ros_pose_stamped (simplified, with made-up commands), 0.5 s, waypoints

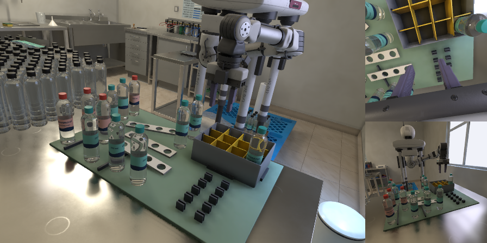R 595 323 254, 0 0 -100, -19 98 0, 47. Base. Camera 1187 700 513, -67 -60 -43, -70 71 11
pose: {position: {x: 0.5955, y: 0.3226, z: 0.2537}, orientation: {x: 0.093, y: -0.996, z: 0.000, w: 0.002}}
gripper: {position: 0.0468}
base: {forward: 0.0000, left: 0.0000, turn_left: 0.000}

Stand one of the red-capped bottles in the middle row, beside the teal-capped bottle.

pose: {position: {x: 0.6831, y: 0.1564, z: 0.2561}, orientation: {x: 0.094, y: -0.996, z: 0.001, w: 0.000}}
